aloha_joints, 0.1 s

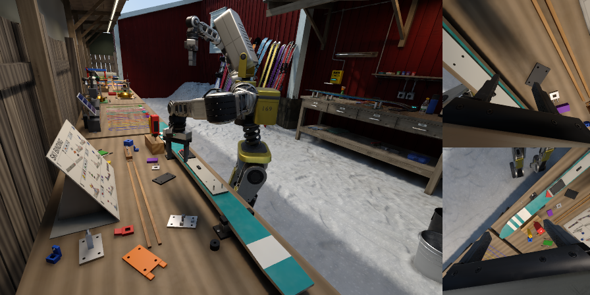R joints 161 38 -123 89 -38 109 -136, 342 -215 518, 0 0 -100, 0 100 0, 110. L joints 105 76 -115 132 -95 79 -54, 318 285 143, 1 0 -100, 94 -34 1, 70. Torso joints 457. Base. Camera 119 1106 515, 2 -93 -36, -100 -4 6
[1.829, 1.325, -2.011, 2.300, -1.660, 1.382, -0.944, 0.63, 2.811, 0.659, -2.146, 1.557, -0.667, 1.896, -2.378, 1.00, 0.457, 0.000, 0.000, 0.000]

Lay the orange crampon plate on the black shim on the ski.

[1.808, 1.501, -1.991, 2.204, -1.676, 1.419, -0.961, 0.63, 2.810, 0.661, -2.148, 1.563, -0.669, 1.891, -2.377, 1.00, 0.459, 0.000, 0.000, 0.000]
